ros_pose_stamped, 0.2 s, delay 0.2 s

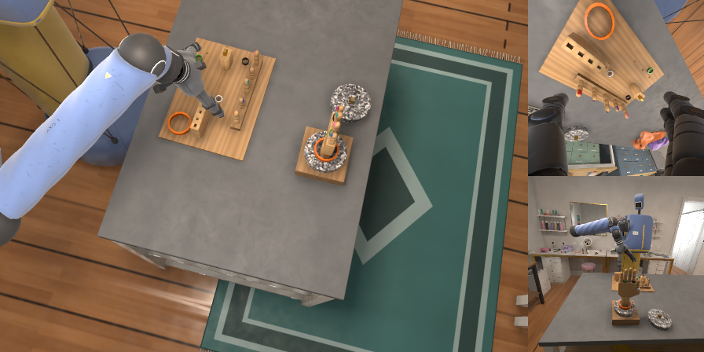R 623 -239 1006, 15 39 -91, -57 78 24, 152, tips 0 -92 177, 15 90 178, -15 90 178. Base. Camera 884 -809 2147, -5 29 -96, 98 20 1
pose: {position: {x: 0.6235, y: -0.2387, z: 1.0062}, orientation: {x: -0.284, y: 0.935, z: 0.167, w: 0.133}}
gripper: {position: 0.1523}
thumb: {thumb_x: 0.0000, thumb_y: -0.0919, thumb_z: 0.1766}
index: {index_x: 0.0152, index_y: 0.0902, index_z: 0.1782}
middle: {middle_x: -0.0152, middle_y: 0.0902, middle_z: 0.1782}
base: {forward: 0.0000, left: 0.0000, turn_left: 0.000}

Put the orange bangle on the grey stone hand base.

pose: {position: {x: 0.6171, y: -0.2440, z: 1.0039}, orientation: {x: -0.284, y: 0.937, z: 0.160, w: 0.127}}
gripper: {position: 0.1452}
thumb: {thumb_x: 0.0000, thumb_y: -0.0829, thumb_z: 0.1767}
index: {index_x: 0.0152, index_y: 0.0812, index_z: 0.1782}
middle: {middle_x: -0.0152, middle_y: 0.0812, middle_z: 0.1782}
base: {forward: -0.0001, left: 0.0000, turn_left: 0.000}
